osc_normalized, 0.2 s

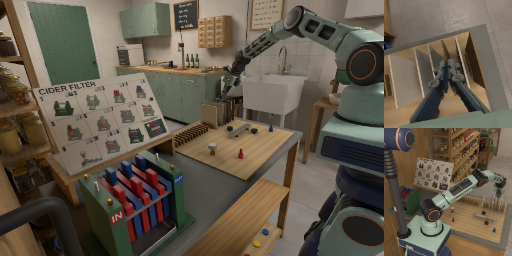R 743 -306 160, 48 2 -88, 3 -100 0, 3. Base. Camera -2 723 486, 65 -66 -38, -72 -69 -4

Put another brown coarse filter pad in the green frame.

[0.000, 0.000, 0.071, 0.000, 0.000, 0.000, 1.00, 0.000, 0.000, 0.000]
